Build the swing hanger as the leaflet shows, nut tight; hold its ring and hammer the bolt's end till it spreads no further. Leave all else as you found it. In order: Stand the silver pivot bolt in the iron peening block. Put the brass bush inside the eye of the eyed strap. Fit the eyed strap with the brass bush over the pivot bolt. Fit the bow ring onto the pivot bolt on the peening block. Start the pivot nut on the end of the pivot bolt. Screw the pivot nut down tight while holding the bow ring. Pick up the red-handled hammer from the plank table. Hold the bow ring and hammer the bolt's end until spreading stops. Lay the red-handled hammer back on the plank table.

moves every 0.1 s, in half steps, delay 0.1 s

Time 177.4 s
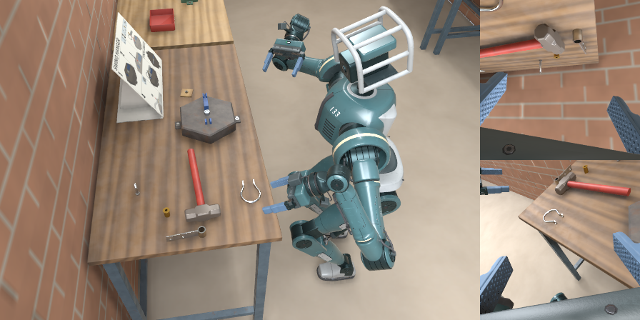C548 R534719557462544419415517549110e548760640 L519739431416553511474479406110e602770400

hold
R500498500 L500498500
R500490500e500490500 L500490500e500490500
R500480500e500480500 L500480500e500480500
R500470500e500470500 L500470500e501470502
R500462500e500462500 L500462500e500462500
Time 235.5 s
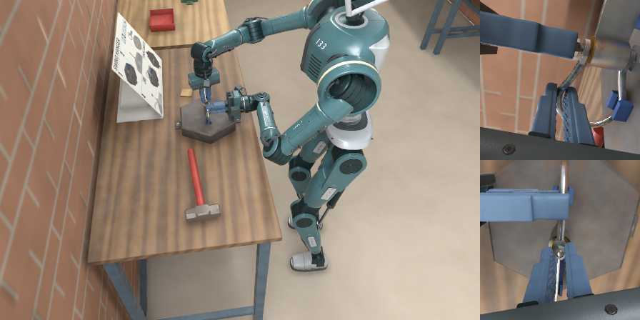C548 R465751557501600499406500467012e512710615 L465752545402500479501600495009e530743482

R500502500500608500500
R500502500502608499500e502504499
R500502500502608499500e498496501
R500502500500606500500
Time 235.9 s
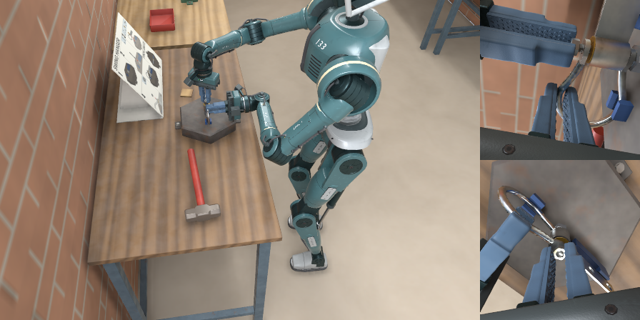C548 R465751557501600499412501547012e512712614 L465752545402500479501600495009e530743482

R501502502500606500500e501502502
R500502500502608499500
R500502500502608499500e502506496
R500502500502608499500e499496503
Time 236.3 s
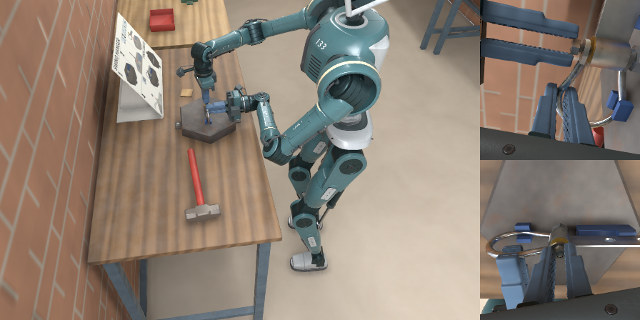C548 R465751557500600499474501597012e512712615 L465752545402500479501600495009e530743482

R500502500500608500500
R500502500500608500500e502504499
R500502500502606499500e500498500
R500502500502606499500
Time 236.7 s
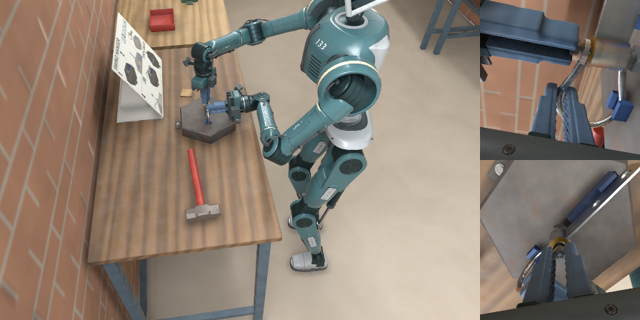C548 R465751557500600499553501585012e512712614 L465752545402500479501600495009e530743482

R500502500500608500500e499498503
R501502502500608500500
R499502503499608498500
R500502500501600497500
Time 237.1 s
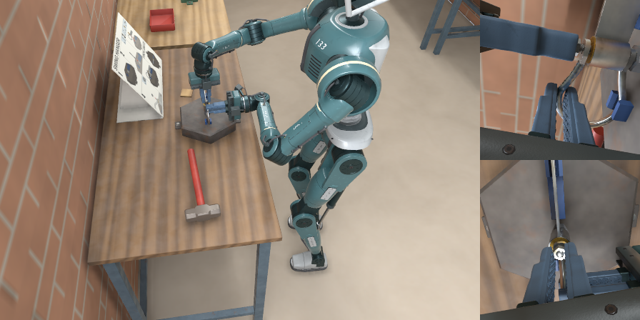C548 R465751557500600499598500520012e512712615 L465752545402500479501600495009e530743482

R500502500502564499500
hold
hold
hold
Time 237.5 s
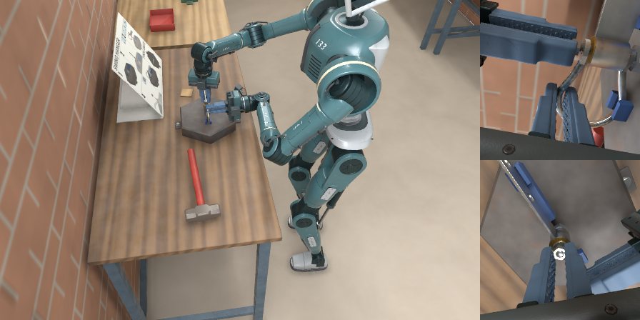C548 R465751557500600499598500481012e513714613 L465752545402500479501600495009e530743482

R500502500500500500510
R500502500500500500506
hold
hold
R500500500500472500500
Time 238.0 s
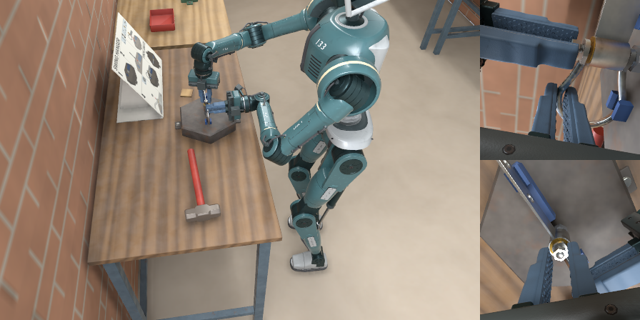C548 R465752557500600499598499481018e513715613 L465752545402500479501600495009e530743482

R500498500500426500500
R498498501500396500500
R500500500498386501500
R500500500498386501500
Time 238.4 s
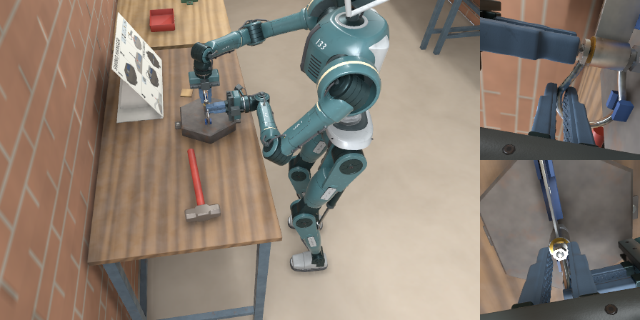C548 R465751557501600500596500528018e512712614 L465752545402500479501600495009e530743482

R500498500500386500500
R500498500500386500500
R500500500498386501500
R500500500498386501500
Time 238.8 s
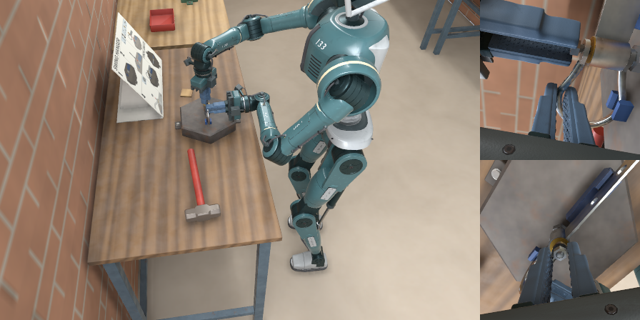C548 R464751557500600500540500592018e511707616 L465752545402500479501600495009e530743482

R500500500500386500500
R500500500500384500500
R500500500498384501500
R500500500498386501500
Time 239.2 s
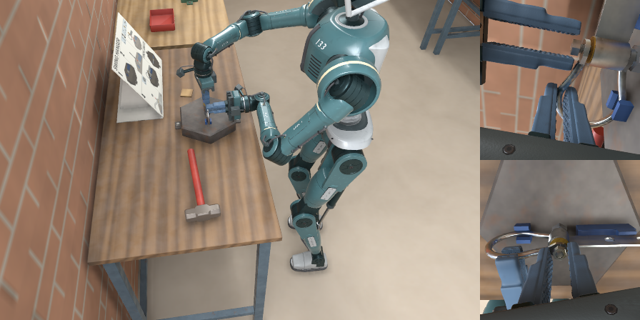C548 R465751557501600500456501590018e510703618 L465752545402500479501600495009e530743482

R500500500500386500500
R500498500500386500500e498492501
R500500500500386500500
R500500500498386501500
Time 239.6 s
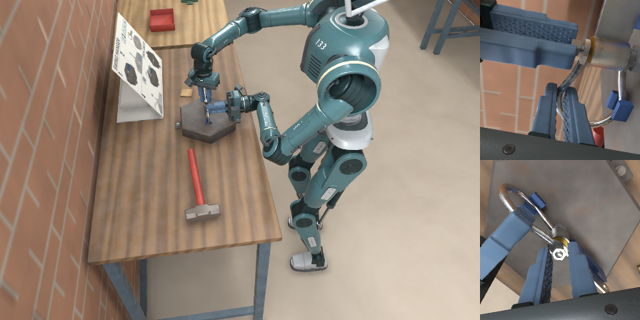C548 R464751557500600500406500534018e509701618 L465752545402500479501600495009e530743482

R500500500498386501500
R500500500500384500500
R500500500500384500500
R500500500500386500500
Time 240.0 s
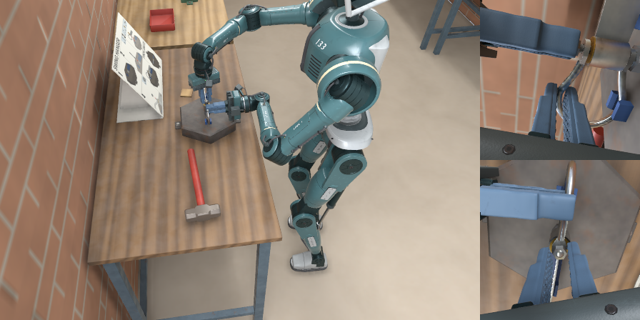C548 R465751558500600499419500441018e509698619 L465752545402500479501600495009e530743482

R500500500500386500500
R500500500500386500500
R502500499498386501500
R500500500498410501500
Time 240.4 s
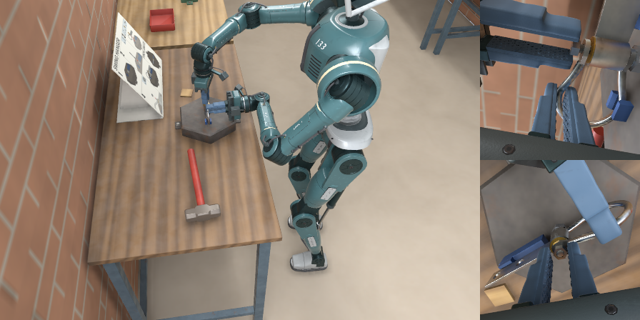C548 R464751558500600500493500400018e508696619 L465752545402500479501600495009e530743482

R500500500500458500500
R500500500502490499482
hold
R500500500500500500500
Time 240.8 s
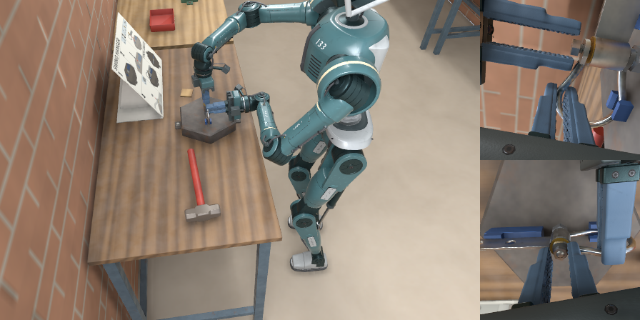C548 R465751558500600500533499406015e508695619 L465752545402500479501600495009e530743482

hold
R500500500500526500500
R500500500500572500500e502512499
R500500500500604500500
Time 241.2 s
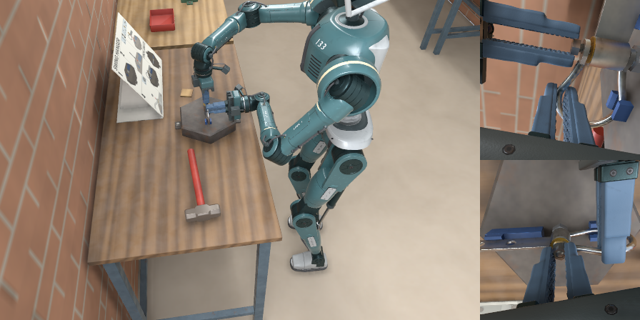C548 R465751558500600500526500403012e508695619 L465752545402500479501600495009e530743482

R500500500500614500500
R500500500500616500500
R500500500500614500500
R500500500500614500500
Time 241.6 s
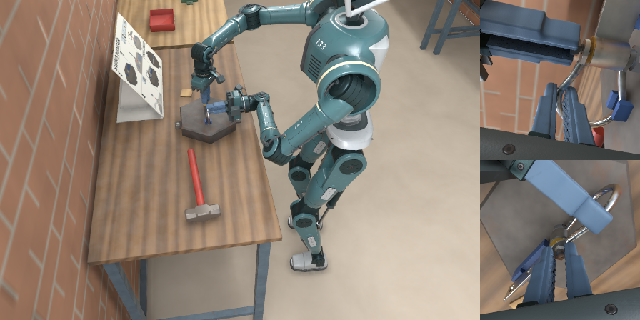C548 R465751558500600499447500416012e509698619 L465752545402500479501600495009e530743482

R500500500502614499500
R500500500502616499500
R500500500500616500500
R500502500500614500500
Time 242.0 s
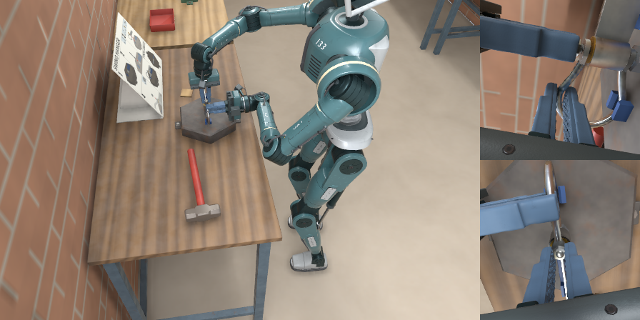C548 R465751557501600499401501487012e509700619 L465752545402500479501600495009e530743482

R500502500502616499500
R500500500502616499500
R500500500502616499500
R500500500500616500500e504518495
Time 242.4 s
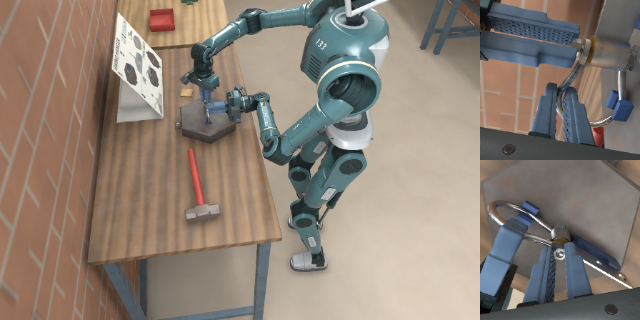C548 R465752557501600499426501567012e510702618 L465752545402500479501600495009e530743482

R500500500500614500500
R500502500502614499500 L501500502
R500502500502614499500
R500502500502616499500
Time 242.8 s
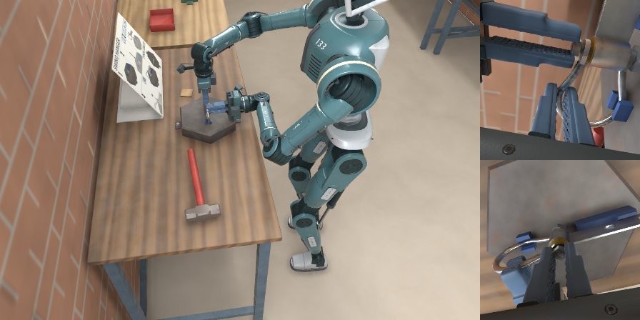C548 R465752557500600499504501600012e510706617 L465752545402500479501600495009e530743482

R501502502500614500500
R501502502500616500500
R500502500502616499500
R500502500501614497500e505524485
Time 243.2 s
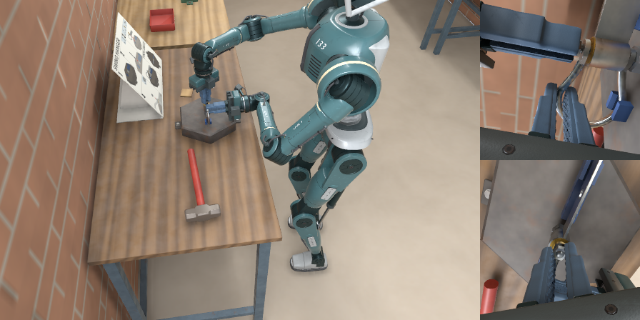C548 R465752557500600499579501561012e512709616 L465752545402500479501600495009e530743482

R500502500502616499500
R500502500500590500500
R500500500500542500500
hold
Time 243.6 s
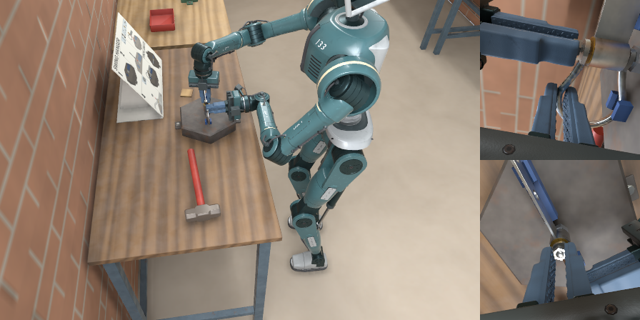C548 R465752557500600499599500486012e513714614 L465752545402500479501600495009e530743482

hold
R500500500500500500510
R500500500500500500506
hold
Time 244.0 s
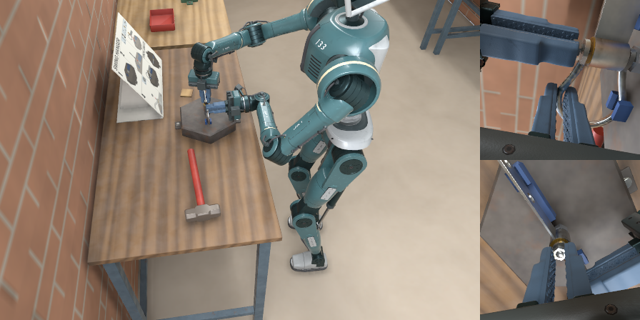C548 R465752557500600499598500482014e513714614 L465752545402500479501600495009e530743482

hold
R500500500500492500500
R500500500500452500500
R500500500500408500500
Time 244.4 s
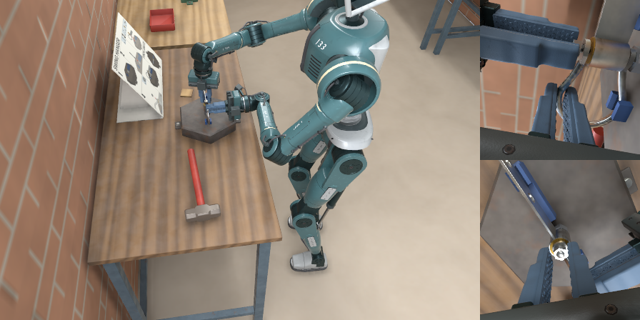C548 R465752557500600499599500484018e513714614 L465752545402500479501600495009e530743482

R500498500498388501500
R500498500498386501500
R500500500500386500500
R500500500500386500500
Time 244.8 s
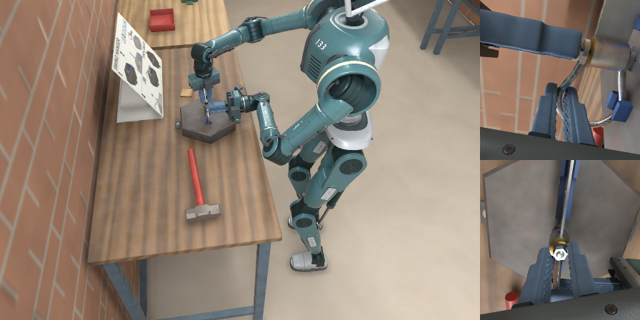C548 R465752557500600499582500557018e511709616 L465752545402500479501600495009e530743482

R500500500498386501500
R500500500498384501500
R500498500500384500500
R500500500500386500500e498492501
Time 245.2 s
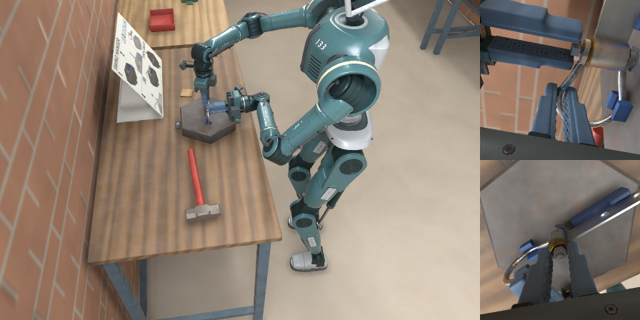C548 R465752557500600499509501600018e510705617 L465752545402500479501600495009e530743482

R500500500498386501500
R500500500498386501500
R500498500500386500500
R500500500500384500500
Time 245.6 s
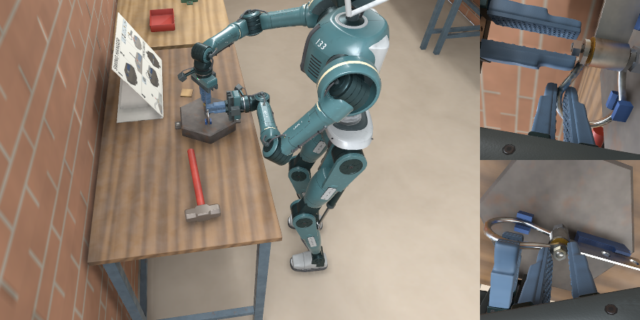C548 R465752557500600499430501571018e510703618 L465752545402500479501600495009e530743482

R500500500498386501500
R500500500500384500500
R500500500500386500500
R500500500498386501500
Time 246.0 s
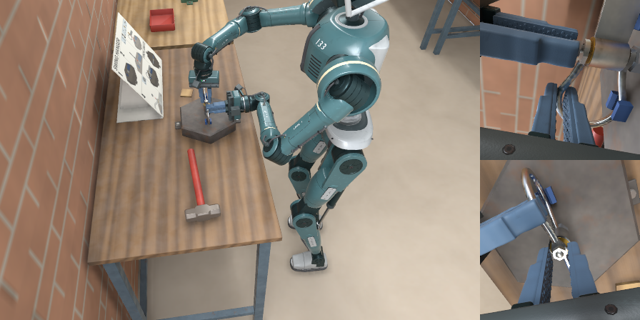C548 R465752558500600500400500491018e509700619 L465752545402500479501600495009e530743482

R501500502498386501500
R500500500500386500500
R499500498500386500500
R499500498500384500500e499498498
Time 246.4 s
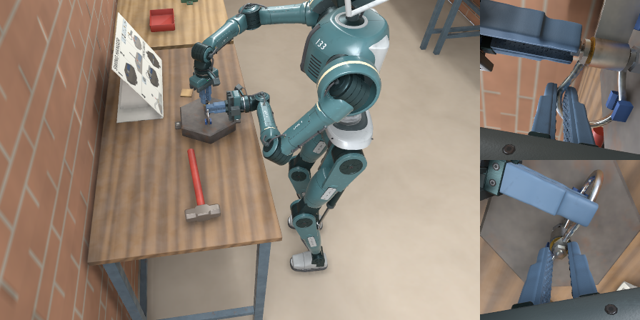C548 R465752558500600499442499419018e509697619 L465752545402500479501600495009e530743482

R500500500500384500500
R502502499500394500500
R500500500500434500500
R500500500500478500482
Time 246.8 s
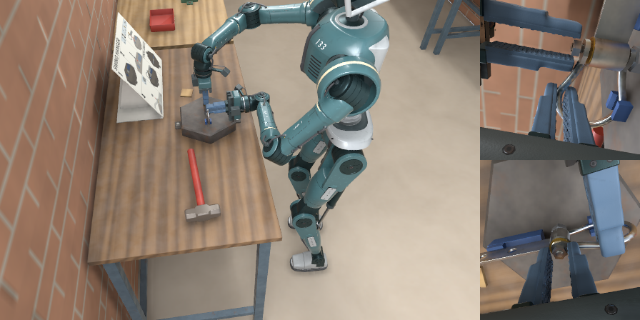C548 R465752557500600500524500403018e508696619 L465752545402500479501600495009e530743482

hold
R500500500500500500500
hold
R500500500500508500500
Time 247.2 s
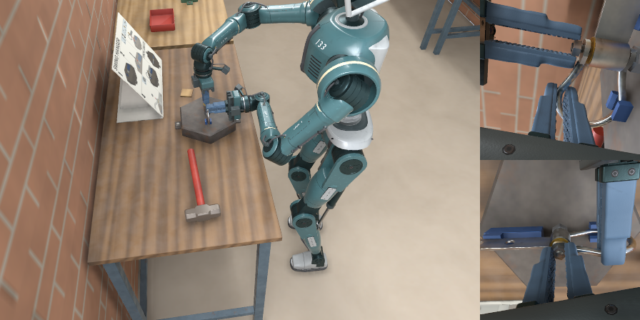C548 R465752557500600500533500406012e508696619 L465752545402500479501600495009e530743482

R500500500500548500500
R500500500500592500500
R500500500500612500500
R500500500500614500500
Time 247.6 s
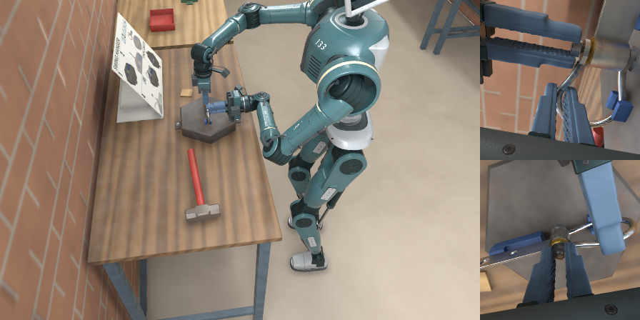C548 R464752557500600500497500400012e508696619 L465752545402500479501600495009e530743482

R500500500500614500500
R500500500500614500500
R500500500500614500500
R500500500500614500500
